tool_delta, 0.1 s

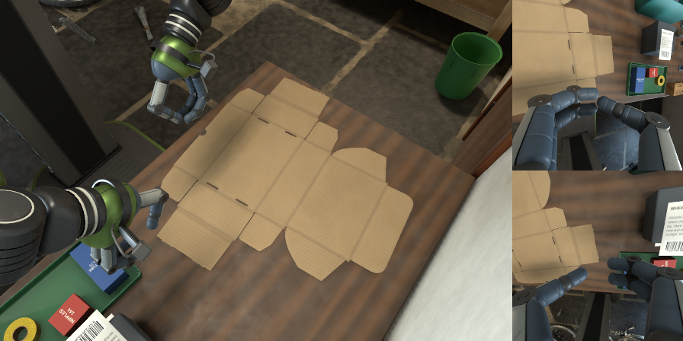R -170 549 209, 16 98 10, -60 18 -78, 25, tips 0 -22 130, 12 21 130, -12 21 130. L -135 540 430, -3 89 -45, -66 -36 -66, 0, tips 0 8 130, 12 -7 131, -12 -7 131. Base. Camera 745, 0 86 52, 100 -1 0

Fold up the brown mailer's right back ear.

R499502499500500500499t500500500i500499499m500499499 L499502499t500492495i500506497m500506497 B507506506
